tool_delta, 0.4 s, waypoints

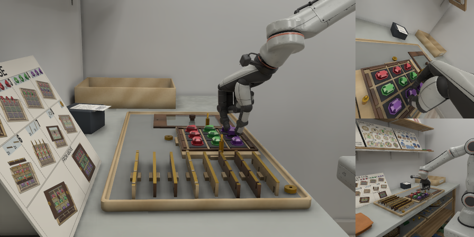R 162 268 1032, -3 100 2, -56 -3 83, 11, tips 20 43 176, 22 88 178, 9 63 94, -14 59 84, -31 58 76. Base. Camera 332, 0 23 97, 100 -2 0

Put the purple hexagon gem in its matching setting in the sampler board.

R501500503501501503489t500506499i501495499m500500500r500500500l501499500 B500500500
